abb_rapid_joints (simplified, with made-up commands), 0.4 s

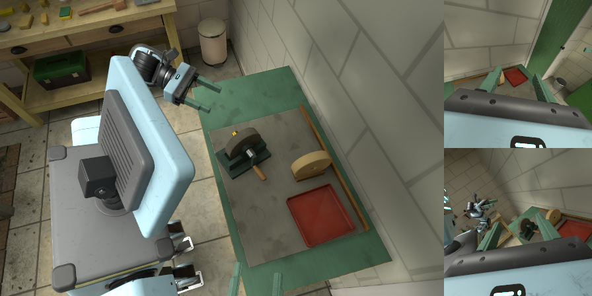R joints 46 66 33 132 -57 63 15, 335 -275 1337, 51 86 -9, 81 -51 -30, 73. L joints 96 60 -19 138 85 -72 -144, 391 181 1330, 71 -65 -26, -67 -74 0, 65. Torso joints 451. Base. Camera 289 -301 1922, 11 47 -87, 94 -33 -6
T_ROB_R: MoveAbsJ [45.9,65.8,33.2,131.6,-57.4,63.1,15.2], v10, fine, tool0;
T_ROB_R: g_MoveTo 72.7;
T_ROB_L: MoveAbsJ [95.7,59.9,-19.1,138.4,85.5,-71.9,-143.5], v10, fine, tool0;
T_ROB_L: g_MoveTo 65.5;
Set_torso [450.6];
Set_base [0.0,0.0,0.0];

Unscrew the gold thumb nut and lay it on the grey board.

T_ROB_R: MoveAbsJ [56.1,68.4,8.5,131.2,-57.7,57.1,2.2], v300, fine, tool0;
T_ROB_R: g_MoveTo 40.9;
T_ROB_L: MoveAbsJ [78.8,59.4,-19.5,136.2,69.5,-55.2,-156.0], v200, fine, tool0;
T_ROB_L: g_MoveTo 43.7;
Set_base [-0.1,0.1,0.0];
